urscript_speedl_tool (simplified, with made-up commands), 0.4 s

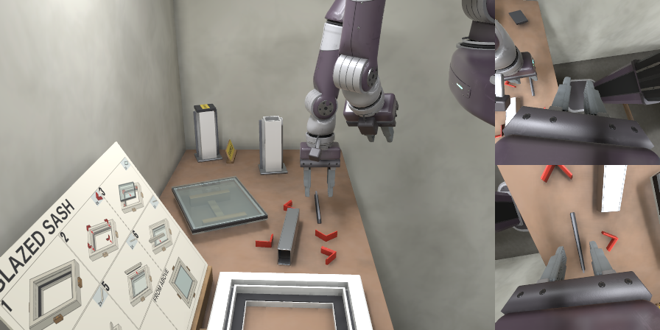R 163 518 1068, 0 100 0, -100 0 8, 46. L 276 335 959, 40 72 57, 87 -12 -47, 28. Base. Camera 579, -1 38 92, 100 3 0

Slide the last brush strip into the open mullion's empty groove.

right: speedl(in_tool([0.003, 0.002, 0.091, 0.01, 0.00, 0.02]), a=5)
right: rq_move(180)
left: speedl(in_tool([0.000, 0.000, 0.000, 0.00, 0.00, 0.00]), a=5)
left: rq_move(179)
set_base([0.000, 0.000, 0.000])
